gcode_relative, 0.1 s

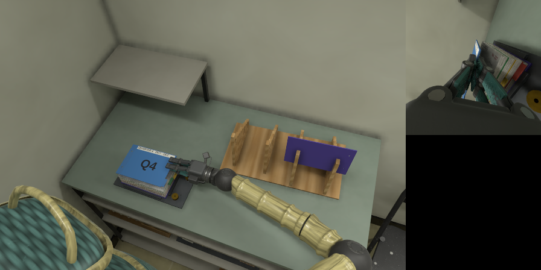R 615 194 108, -1 100 -4, 0 -4 -100, 2. Base. Camera 91 -293 1213, 51 31 -80, 39 -92 -11

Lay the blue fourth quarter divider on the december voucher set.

G91 G1 X0.6 Y-0.1 Z-2.4 A0.0 B0.0 C0.0 S0.0
